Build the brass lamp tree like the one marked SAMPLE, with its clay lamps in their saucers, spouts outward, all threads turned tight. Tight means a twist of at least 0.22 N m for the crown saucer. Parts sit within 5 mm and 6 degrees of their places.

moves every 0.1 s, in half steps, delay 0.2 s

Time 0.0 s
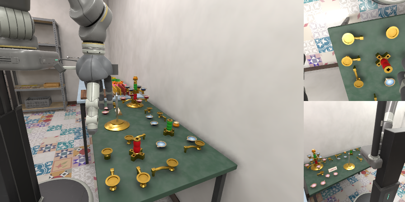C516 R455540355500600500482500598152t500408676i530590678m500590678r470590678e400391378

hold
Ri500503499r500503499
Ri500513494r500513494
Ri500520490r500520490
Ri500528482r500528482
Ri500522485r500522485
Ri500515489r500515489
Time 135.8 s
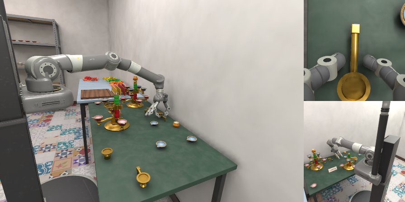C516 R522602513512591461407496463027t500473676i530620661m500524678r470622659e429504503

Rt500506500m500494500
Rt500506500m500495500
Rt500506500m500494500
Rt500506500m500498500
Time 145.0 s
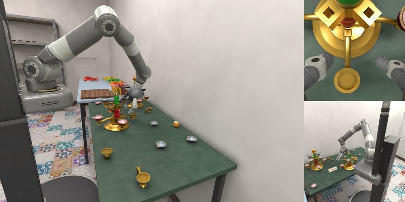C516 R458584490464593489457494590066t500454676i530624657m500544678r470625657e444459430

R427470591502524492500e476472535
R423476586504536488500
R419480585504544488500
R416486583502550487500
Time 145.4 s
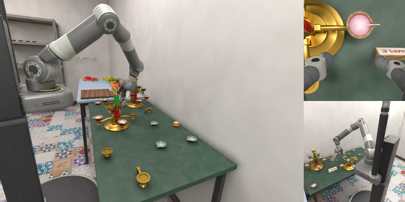C516 R444576509466594492465495594066t500454676i530624657m500544678r470625656e440455439

R415490580502554487500
R412494577502556487500
R412498572499558488500
R416502569498556490500
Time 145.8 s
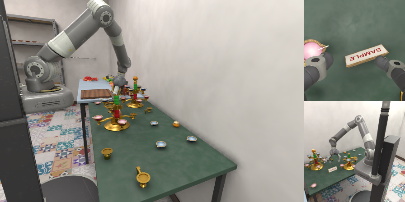C516 R426573528474597503500497600067t500454676i530624657m500544678r470625656e430446449

R422504566498552490500e438478565
R428504562498550490500e439486563
R432508560497548492500e447498565
R437512562495546493500
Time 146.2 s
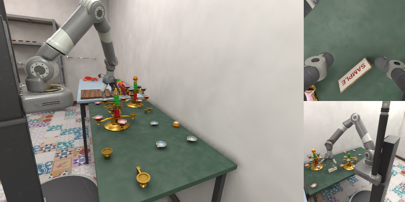C516 R408573544486598510541497591067t500454676i530624657m500544678r470625656e416439463

R439518568494546495500
R441526573494546495500
R440534575494546495500
R439542581494548495500
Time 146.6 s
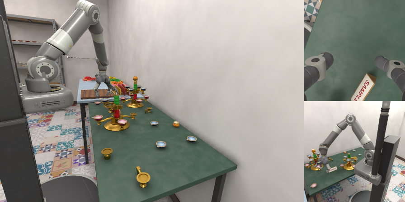C516 R394576558494599509570498571067t500454676i530624657m500544678r470625656e404441479

R439546581494546495500e446558589
R442548576494540495500e451562578
R451542562496532496500
R463532546498522499500
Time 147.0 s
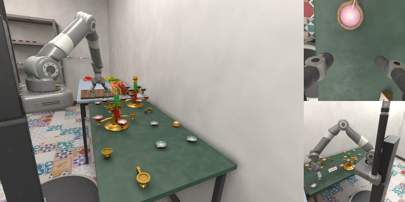C516 R380585575500600504591498542067t500454676i530624657m500544678r470625656e393451499

R477520529500512500500
R492508512
hold
R501500498
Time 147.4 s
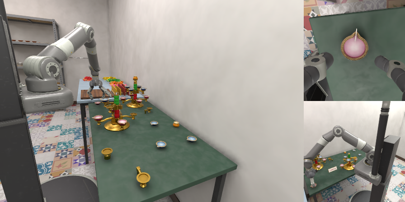C516 R372593585502600500597498525067t500454676i530624657m500544678r470625656e385462509

hold
hold
R502520501500504500500
R504540502500508500500
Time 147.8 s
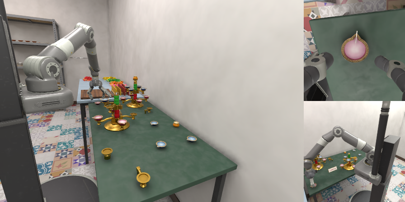C516 R372593586502600501597498525067t500454676i530624657m500544678r470625656e385462510

R504544502
R503532499
R501520498
R500512500
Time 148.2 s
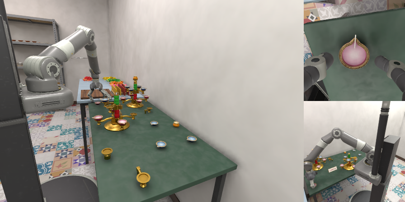C516 R372600586502600500598498521067t500454676i530624657m500544678r470625656e385466512

R500506500
hold
hold
hold
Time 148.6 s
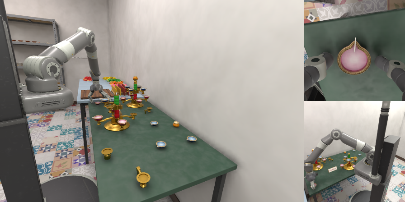C516 R372603586502600500598498521067t500454676i530624657m500544678r470625656e385468513

Rt500508500m500492500
Rt500501500m500498500r500499501
Rt500505499i500496503m500493499r500496504
Rt500505500i500501500m500495500r500500501
Rt500505500i500501499
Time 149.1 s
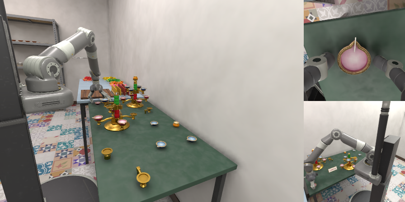C516 R372603586502600500598498521059t500457676i530624657m500540678r470625657e385468513

Rm500496501
Rt500501500m500498500
Rt500503500i500497503m500494499r500499501
Rt500506499i500493506m500489497r500494505
Rr500490508
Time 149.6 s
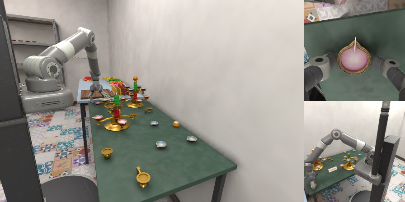C516 R372603586502600500598498521053t500460676i530624657m500537678r470624658e385468513

R500490500t500508499i500492506m500489498
R500470500i500492506r500492506
R513458484500504500500i500492506r500492505
R538458456500512500500i500492505r500492505
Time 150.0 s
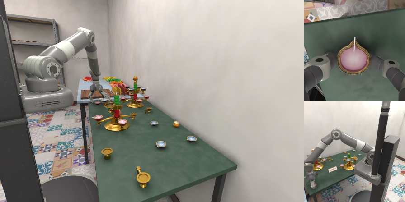C516 R372602586502600500598498521051t500460676i530618663m500535678r470616665e385467513

R561460432500520500500i500492505r500492505
R575460417499526502500i500492505r500492505e538438438
R581462411497530501500i500492505r500492504e538442434
R585466411497532501500i500492504e531446435
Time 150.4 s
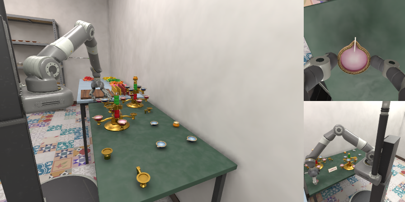C516 R380593578502600501599498513051t500461676i530608670m500536678r470607670e388457505

R587468412498536499500e526452435
R591470414498538499500i500496502r500496502e523458437
R593474415497538501500i500496502r500496502e521464441
R595478418497540501500e521470446
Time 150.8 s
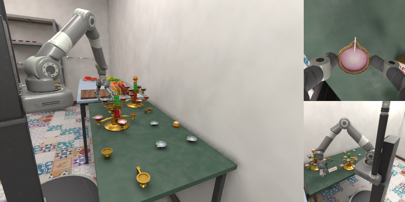C516 R398585558502600500599498488051t500461676i530598675m500536678r470599674e395444490

R595482418498542499500e522476448
R597484419498540499500e522482453
R597486419497540501500
R599490420497540501500
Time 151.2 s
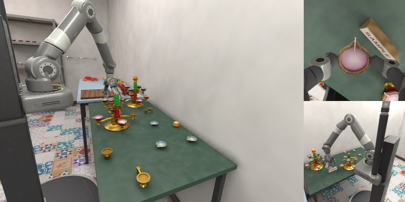C516 R419580540502600499591498458051t500461676i530595676m500536678r470595676e400437477

R595494418498540499500
R594498415500538500500
R592502412500536500500
R589508408498532499500
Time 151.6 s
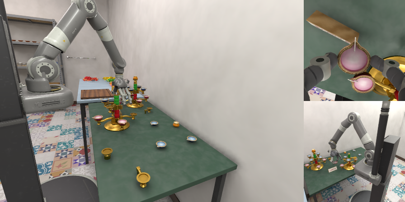C516 R440578522500600498574498433051t500461676i530595677m500536678r470595676e405435468

R581512411498528499500
R569514416498524499500e536510469
R555514431498520499500
R539512450498514499500
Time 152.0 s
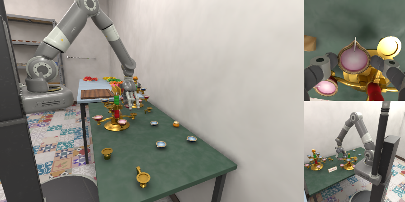C516 R459580502499600497555498416051t500461676i530595677m500536678r470595676e411436462

R522506471
R508502488
R501500498500500500500
hold
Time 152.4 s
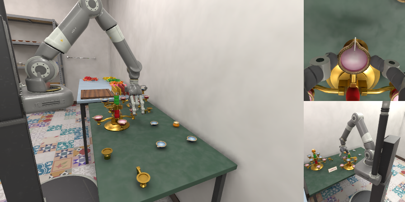C516 R469582491499600497546498411051t500461676i530595677m500536678r470595676e417437457

hold
R500506500500502500500
R501514503497504501500
R501518503
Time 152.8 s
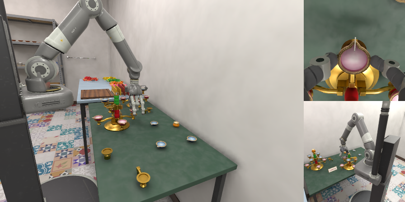C516 R469582490499600497545498411051t500461676i530595677m500536678r470595676e417437457

R500516500
R499510497
R498506499
hold
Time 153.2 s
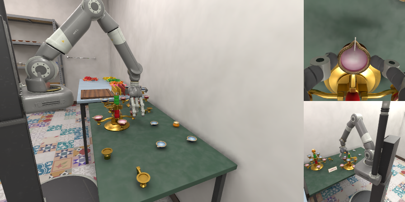C516 R469586490498600496544497410051t500461676i530595677m500536678r470595676e419439459

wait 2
Rt500503499m500494499
Rt500499500m500499500
Rt500498500m500501500
Rt500497500m500503500
Rt500497500m500504500
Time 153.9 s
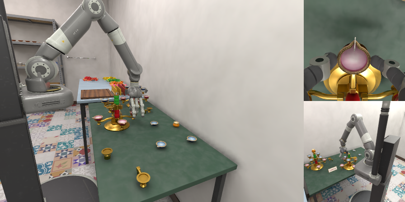C516 R469587491499600496544497410053t500460676i530595677m500536678r470595676e419440459

Rt500496500i500509496m500506500r500508496
Ri500517491m500504500r500517491
Ri500518489r500517490
Ri500514490r500516489
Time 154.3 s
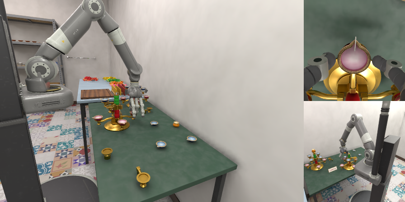C516 R469586491499600496544497410060t500457676i530599675m500541678r470598675e419440459

Ri500512491r500513490
Ri500512491r500512491
Ri500509493
Rr500504497
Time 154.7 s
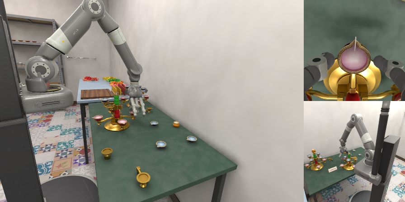C516 R469586491499600496544497410063t500456676i530617663m500542678r470618662e419440459

R500498500r500501499
R500482500i500502498
R500456500
R507452513500498500500r500502498
R521472533503494499500
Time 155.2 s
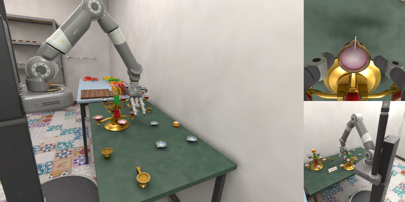C516 R469585491499600496544497410063t500455676i530622659m500542678r470623658e418439459

R537492559505486498500
R548502578509480496500
R547508589512474495500
R543516593512472495500
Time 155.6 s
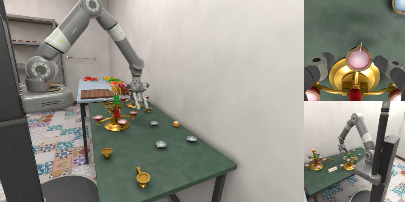C516 R473578498500600498549498413063t500455676i530623659m500542678r470623659e417438459

R542524595514472494500
R539528596514470494500e546550516
R537530591513472496500
R535532582513478497500
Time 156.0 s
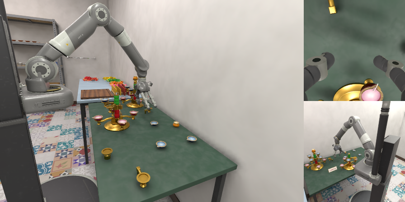C516 R483581518503600506565503424063t500455676i530623659m500542678r470623659e425447465

R529528566510484498500
R521522547508488497500
R511514528
R504506511
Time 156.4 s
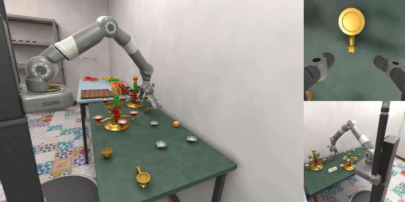C516 R490588536502599514578507437063t500455676i530623659m500542678r470623659e434459470

hold
hold
hold
R500524504t500509500i500502498m500491500r500502498
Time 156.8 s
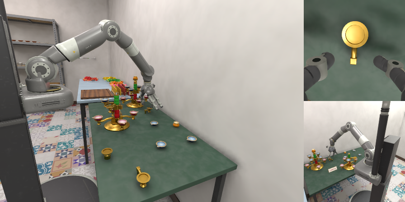C516 R492590540503599517579508440063t500455676i530623659m500542678r470623659e436462471

R501546507t500512500m500488500
R501550507t500512500m500488500
R502536505t500512500m500489500
R501522503t500504499i500502498m500494499r500502498
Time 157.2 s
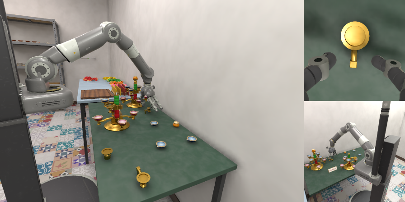C516 R492595540503599517579508440052t500461676i530622659m500536678r470622659e437465472

R500514500t500512497i500499500m500482495r500499500
R500506500t500502499i500503497m500497499r500503497
R500502500t500509498i500502498m500487496r500502499
Rt500500501i500506494m500506502r500506494
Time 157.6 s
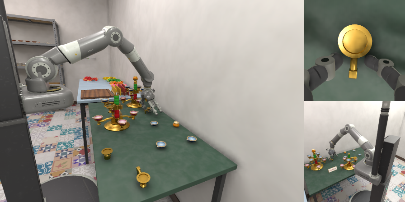C516 R492601541503599517579508440030t500470675i530620661m500524677r470621661e438469474

Rt500502500i500504496m500497500r500504497
Rt500500502i500506495m500502503r500504497
Rt500502501
Rt500503501m500498501
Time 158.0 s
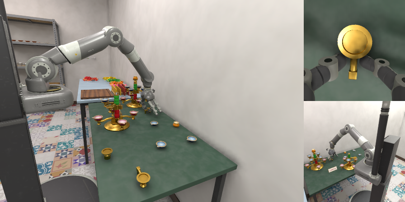C516 R492601541503599517579508440021t500475675i530619662m500520676r470623658e439469474

Rt500504500m500496500
Rt500504500m500495500
Rt500505500i500501499
Rm500496500
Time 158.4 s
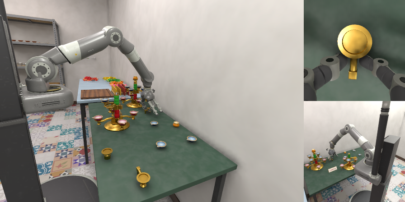C516 R492601541503599517579508440016t500478676i530624658m500517678r470623658e439469474

Rt500504500m500495500
Rt500501500m500499500
Rt500509496i500499500m500486493r500499500
Rt500518491i500496503m500473485r500496503
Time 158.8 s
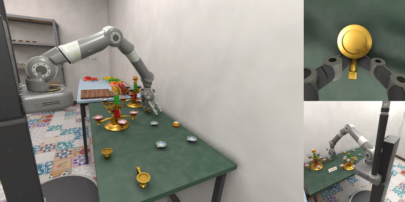C516 R492601541503599517579508440009t500481676i530623658m500514678r470623658e439469474

Rt500524488i500493506m500464479r500493506
R500496500i500493505m500466480r500493505
R500480500t500523489i500494504m500465480r500495504
R496462496i500495504r500495503
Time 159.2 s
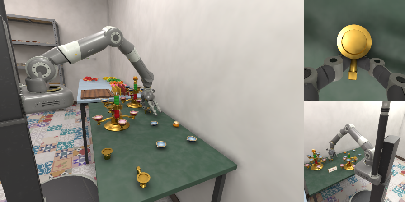C516 R492601541503599517579508440005t500483675i530616664m500512677r470616664e439469474

R480452474500496500500i500492505r500494504
R461450449500492500500
R448446431503488499500i500495503r500494504e472424436
R437442421503482499500i500496502e466420425
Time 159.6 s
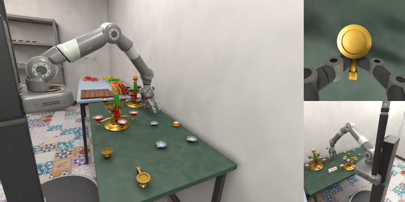C516 R490595539503599517580508440005t500483675i530609669m500512677r470609669e436463472

R433440415500478500500i500496502e459422421
R432438417500476500500
R431440418502476501500i500496502r500500499
R431442420502476501500
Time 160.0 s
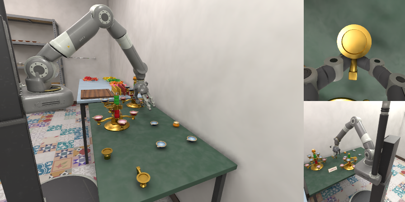C516 R477582522502598518587507451005t500483675i530603673m500512677r470604673e428446456

R428448421502476501500i500496502r500499500
R423454421501478503500r500495502
R426462425501484503500i500497501r500494503
R434468435501490503500
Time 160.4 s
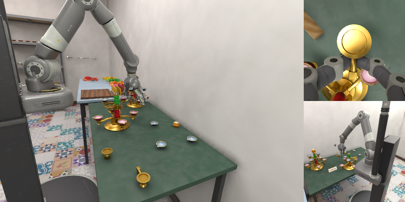C516 R462570505500598520594507467005t500483675i530599675m500512677r470603672e414432441

R450476452i500498501r500495502
R467484468
R484492483
R496496496499500502500
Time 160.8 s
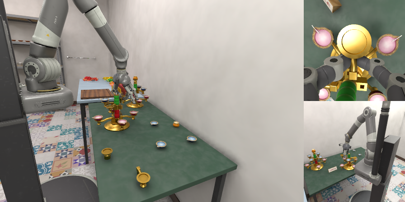C516 R448563490498598521597507475005t500483675i530596676m500512677r470597675e397423433

hold
hold
R500504500500502500500
R502508501500504500500
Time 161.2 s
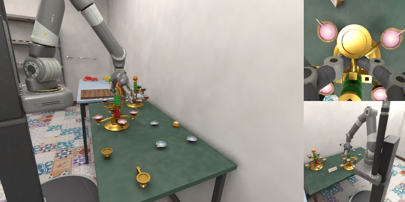C516 R446562488497598521597508475005t500483675i530595676m500512677r470594676e394422433

R501512503500504500500
R500514500
R498518499
R498520499
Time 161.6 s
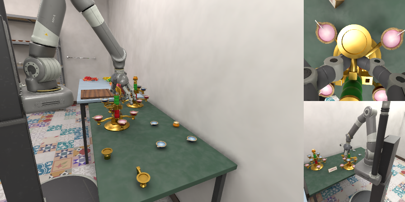C516 R446564489498598520596508473005t500483675i530595676m500512677r470594676e395423433

R500518500
R498512499
R501508498
R501504498
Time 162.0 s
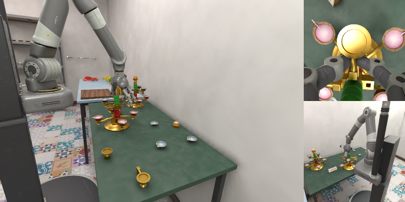C516 R446568489498598520596508473005t500484675i530595676m500512677r470594676e399424433

hold
hold
R500500500t500517492m500473486
R500500500t500506498m500490496
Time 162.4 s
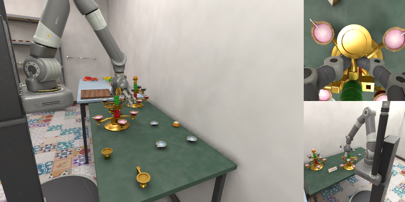C516 R446569488498598520596508473005t500484675i530595676m500512677r470594676e400425433

Rt500499500m500501500
Rt500498500m500502500
Rt500497500m500503500
Rt500496500m500503500
